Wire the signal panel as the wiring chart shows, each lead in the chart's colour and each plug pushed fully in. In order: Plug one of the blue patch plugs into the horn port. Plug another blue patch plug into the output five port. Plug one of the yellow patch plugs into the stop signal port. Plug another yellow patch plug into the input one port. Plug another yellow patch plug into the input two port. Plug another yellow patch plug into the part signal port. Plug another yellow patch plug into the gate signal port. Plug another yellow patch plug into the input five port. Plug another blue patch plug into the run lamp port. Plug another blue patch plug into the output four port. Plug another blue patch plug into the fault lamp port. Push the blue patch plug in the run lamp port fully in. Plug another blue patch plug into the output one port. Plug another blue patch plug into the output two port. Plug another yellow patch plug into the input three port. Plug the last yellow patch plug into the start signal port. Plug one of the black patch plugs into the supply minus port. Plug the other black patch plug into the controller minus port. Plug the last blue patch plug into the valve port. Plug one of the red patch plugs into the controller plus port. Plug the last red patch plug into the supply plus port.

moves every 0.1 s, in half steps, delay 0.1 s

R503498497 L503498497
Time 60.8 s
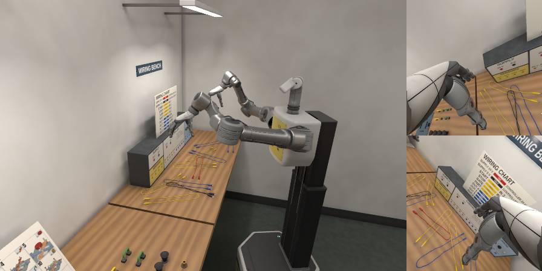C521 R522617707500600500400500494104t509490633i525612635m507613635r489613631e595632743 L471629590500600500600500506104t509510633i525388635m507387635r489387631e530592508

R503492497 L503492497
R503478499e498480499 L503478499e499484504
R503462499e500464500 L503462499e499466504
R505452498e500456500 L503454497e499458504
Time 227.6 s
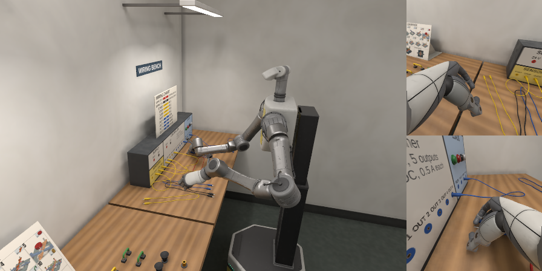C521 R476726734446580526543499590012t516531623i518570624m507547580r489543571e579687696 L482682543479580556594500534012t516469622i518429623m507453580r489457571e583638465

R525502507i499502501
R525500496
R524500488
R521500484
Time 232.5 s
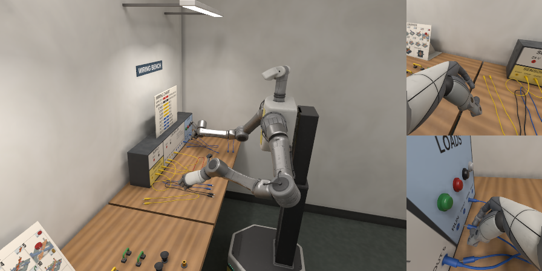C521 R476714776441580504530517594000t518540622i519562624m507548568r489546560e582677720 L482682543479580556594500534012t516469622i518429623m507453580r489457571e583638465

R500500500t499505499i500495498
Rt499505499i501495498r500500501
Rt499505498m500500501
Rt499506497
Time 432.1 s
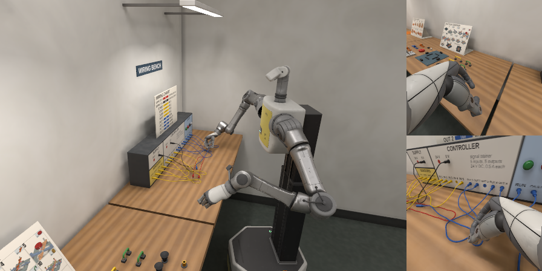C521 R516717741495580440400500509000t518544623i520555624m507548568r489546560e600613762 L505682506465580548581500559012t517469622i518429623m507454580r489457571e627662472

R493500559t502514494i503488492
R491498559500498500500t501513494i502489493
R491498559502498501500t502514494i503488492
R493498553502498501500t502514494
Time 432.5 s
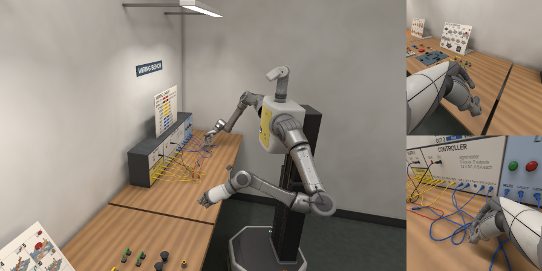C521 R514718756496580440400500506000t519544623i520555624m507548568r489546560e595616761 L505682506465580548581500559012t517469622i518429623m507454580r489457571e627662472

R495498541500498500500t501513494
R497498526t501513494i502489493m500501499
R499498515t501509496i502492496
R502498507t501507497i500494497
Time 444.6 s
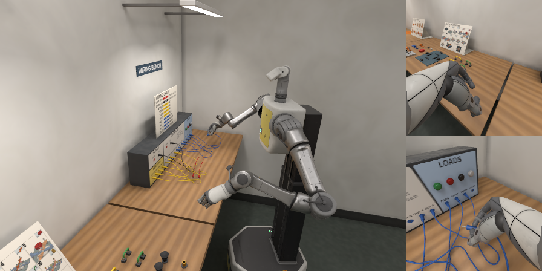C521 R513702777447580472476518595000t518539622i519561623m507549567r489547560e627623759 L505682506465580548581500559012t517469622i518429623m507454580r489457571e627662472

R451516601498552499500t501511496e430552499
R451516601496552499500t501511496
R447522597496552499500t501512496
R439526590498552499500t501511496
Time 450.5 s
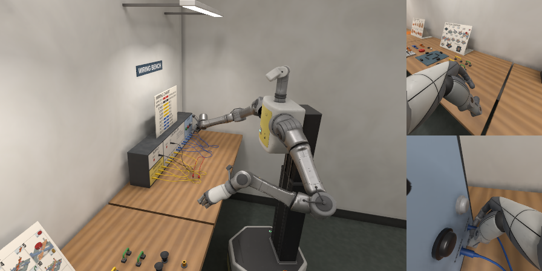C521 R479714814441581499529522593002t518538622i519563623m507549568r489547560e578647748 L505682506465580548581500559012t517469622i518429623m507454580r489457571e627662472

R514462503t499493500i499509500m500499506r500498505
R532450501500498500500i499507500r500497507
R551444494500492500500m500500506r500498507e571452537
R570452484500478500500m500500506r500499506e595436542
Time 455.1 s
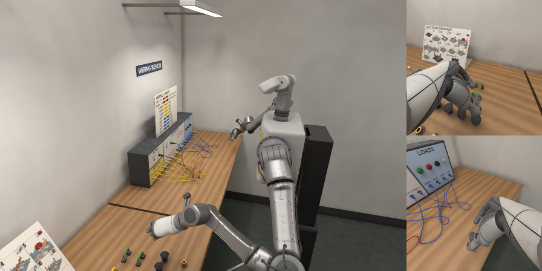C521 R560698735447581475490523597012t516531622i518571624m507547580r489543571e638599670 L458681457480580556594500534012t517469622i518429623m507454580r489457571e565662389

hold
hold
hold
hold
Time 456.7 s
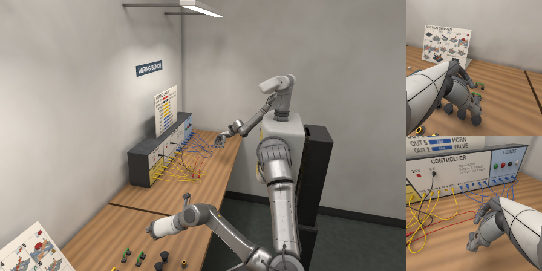C521 R526697689470581450423510563012t516531622i518571624m507547580r489543571e624597674 L458682456480580556594500534012t517469622i518429623m507454580r489457571e565662389

R434494403502454507500e446514514
R433496400500452506500
R429496399499452508500
R430508401499452508500
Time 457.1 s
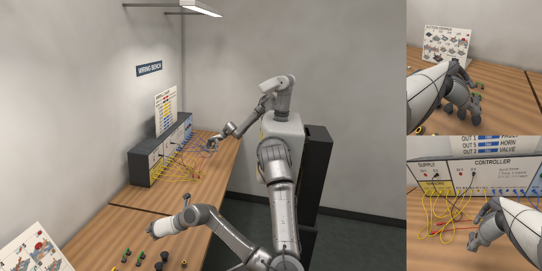C521 R511696667484581443406505532012t516531622i518571624m507547580r489543571e611602677 L458682456480580556594500534012t517469622i518429623m507454580r489457571e565662389

R434528407499452508500
R452548433500458506500
R475564465499468504500
R492556486499482502500
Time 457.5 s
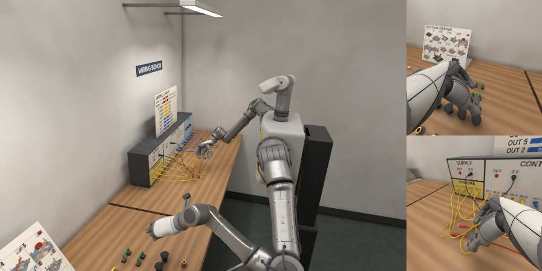C521 R501704653498580440400501504012t516531622i518571624m507547580r489543571e595615678 L457682456480580556594500534012t517469622i518429623m507454580r489457571e565662389

R500538496
R503518499
R503504499
hold
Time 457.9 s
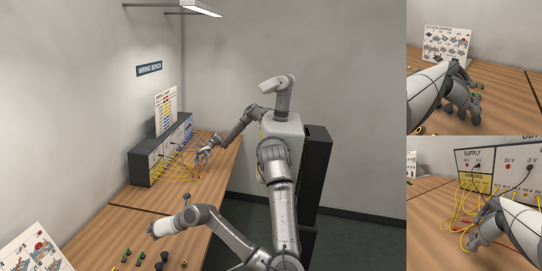C521 R501712652501580440400500499012t516531622i518571624m507547580r489543571e593619677 L458682456480580556594500534012t517469622i518429623m507454580r489457571e566662389

R500500500
hold
hold
R489504485500500496500i500499500
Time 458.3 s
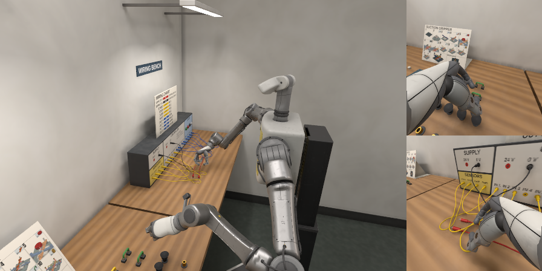C521 R501712652501580440400501500012t516531622i518571624m507547580r489543571e593619677 L458682456480580556594500534012t517469622i518429623m507454580r489457571e565662389

R473512471500502489500
R463518463499504485500t500504500i500496499m500500499r500500499
R457522456500502483500t500501500i500499500m499500501r500500501
R454524457500502483500t500501500i500499500r500500501
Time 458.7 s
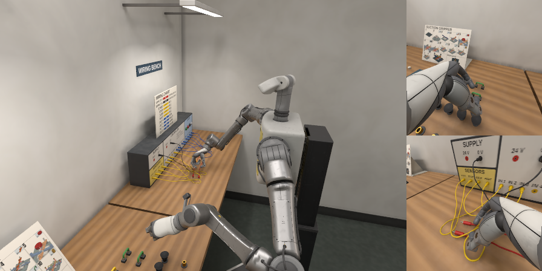C521 R493716644508579439401511501009t517533622i518568623m507546579r489543571e581621676 L458682456480580556594500534012t517469622i518429623m507454580r489457571e565662389

R460526459502504484500t500501500
R474530473502502490500t500501500
R489530485501500496500r500500499
R498524495
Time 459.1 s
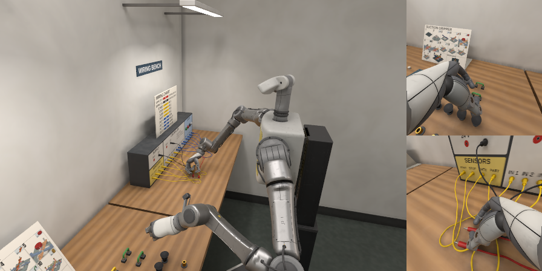C521 R487724638514578439402519502008t517533622i518569623m506546580r489543571e571624673 L458682456480580556594500534012t517469622i518429623m507454580r489457571e565662389

R503518499
R503510499
R503506499
R503504499
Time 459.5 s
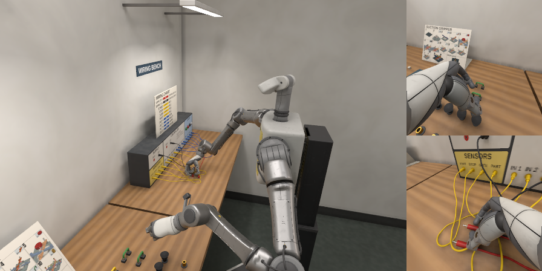C521 R487726638514579440402519502008t517533622i518569623m506546580r489543571e570626672 L458682456480580556594500534012t517469622i518429623m507454580r489457571e566662389

Rr500500501
hold
Rt500501500i500499500
Rt501504500i501495500
hold
Rt501504500i501495500
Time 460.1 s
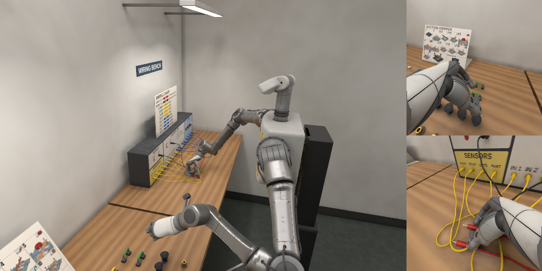C521 R487726638513579440402518502005t517535622i519566624m506546580r489543571e570626672 L458682456480580556594500534012t517469622i518429623m507454580r489457571e565662389

Rt501504500i500495500
Rt501504500i500495500
Rt501504500i500495500
Rt500502499i500497498m500501500
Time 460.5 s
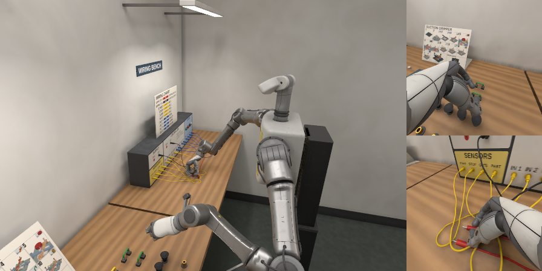C521 R487726638513579440402518503000t518539623i519562625m506546580r489543571e570626672 L458682456480580556594500534012t517469622i518429623m507454580r489457571e565662389

Rt501507497i501492496m500501498r500501498
Rt501512496i502488494m500500496r500500497
Rt501513495i502487494r500500497
Rt501513495i502488494m500500497r500500497
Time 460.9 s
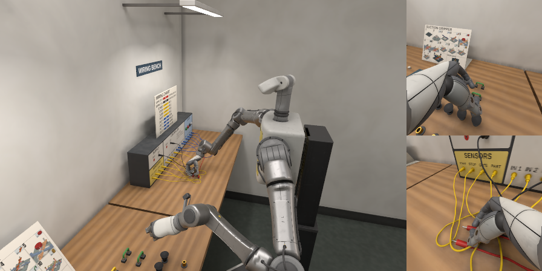C521 R486726638513579440402518502000t518539623i519560624m507547577r489544569e570626672 L458682456480580556594500534012t517469622i518429623m507454580r489457571e565662389

Rt501513495m500500497r500500497
Rt501513495m500500497r500500497
Rt501513495m500500497r500501497
Rt501513495m500500497r501501497
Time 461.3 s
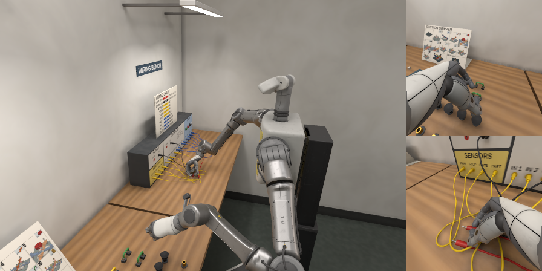C521 R486726638514579440402519502000t518539623i519560624m507547573r489544566e570626672 L458682456480580556594500534012t517469622i518429623m507454580r489457571e566662389

hold
Rt501513495m500500497r500501497
hold
hold
Rt501513495m500501498r500501497
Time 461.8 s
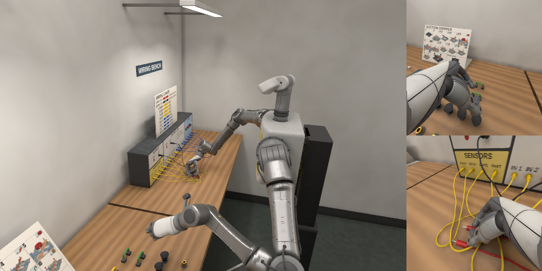C521 R486726638514579440402519502000t518539623i519560624m507547569r488546563e570626672 L458682456480580556594500534012t517469622i518429623m507454580r489457571e566662389

hold
R504498500
R504490500
R503476497
R502460494499502502500t501511496i502490495m500501500
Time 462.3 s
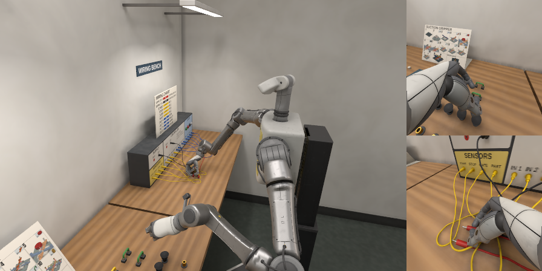C521 R487725638514579440402519502000t518539623i519560624m507548568r489547561e570624673 L458682456480580556594500534012t517469622i518429623m507454580r489457571e566662389

R503454482500502504500t501508497i501494497
R503456458500502506500t501507497
R503466439499502508500r500499500
R503484429498502510500t501508497i501493497
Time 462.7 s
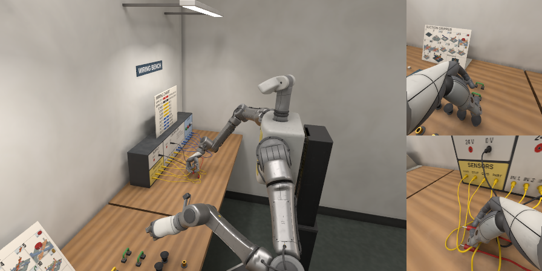C521 R487715630509579440401514504000t518539623i519560624m507549568r489547561e574619675 L458682456480580556594500534012t517469622i518429623m507454580r489457571e566662389

R503494424500504511500t501510497i502492496
R503496422500504511500t501511496i502491495
R503498422498502510500t501507497i501494497
R503500422498502510500t501508497i501493497
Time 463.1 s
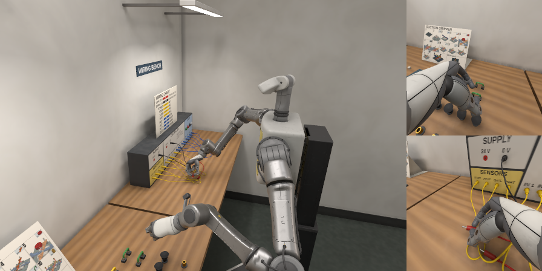C521 R487714615503580440400508506000t518539623i520560624m507549568r489546561e577626674 L458682456480580556594500534012t517469622i518429623m507454580r489457571e565662389

R503510429500504511500t501507497i501494497
R505532442501504509500
R504544461500502506500t501507498
R503544482t501506498
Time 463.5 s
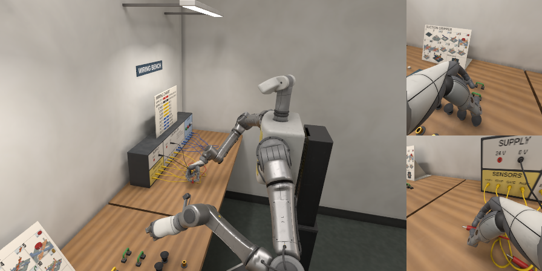C521 R487719601496580440400501508000t518539623i519560624m507549568r489546561e579640670 L458682456480580556594500534012t517469622i518429623m507454580r489457571e565662389

R501532496m500500501
R503516499
R503506499501500503500
R503502499
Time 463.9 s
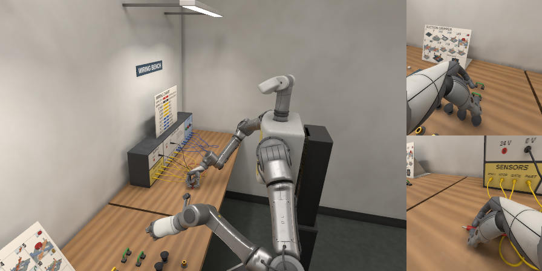C521 R487725600495580440400500508000t518539623i519560624m507549568r489546561e581645668 L458682456480580556594500534012t517469622i518429623m507454580r489457571e565662389

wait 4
R500498500
hold
hold
hold
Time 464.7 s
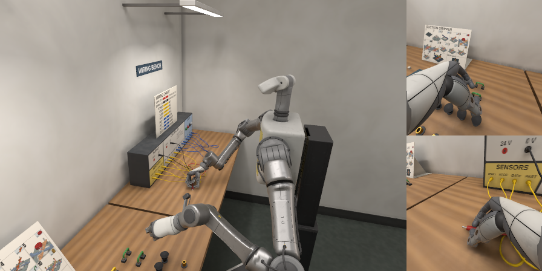C521 R487725600495580440400500508000t518539623i519560624m507549568r489546561e581645668 L458682456480580556594500534012t517469622i518429623m507454580r489457571e565662389

hold
Rt501505498i501496498
R502500501500496500500t500502499i500499499
R502500501500492500500t500499500i500501500
R502502501
R503504499t500499500i500501500
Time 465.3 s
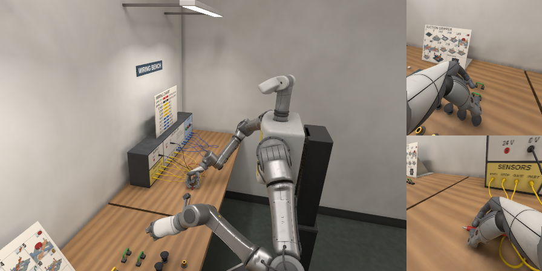C521 R487726600497580440400500505001t518538623i520562624m507549568r489546561e579644668 L458682456480580556594500534012t517469622i518429623m507454580r489457571e565662389

R503504497t500498500i500501500
R504506500t499496500i499503500
Rt499493500i499507500m500499503r500499503
Rt499494500i499508500m500498507r501498506
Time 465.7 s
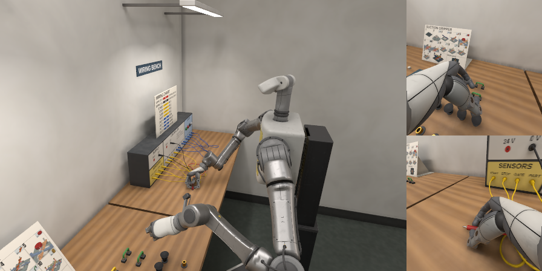C521 R487727600497580440400500505005t517536622i519565624m507548569r489546561e580645668 L458682456480580556594500534012t517469622i518429623m507454580r489457571e565662389

Rt500501500i500498500m500499511r501498510
Rt501504500i500496500
hold
Rt500504500i500495500
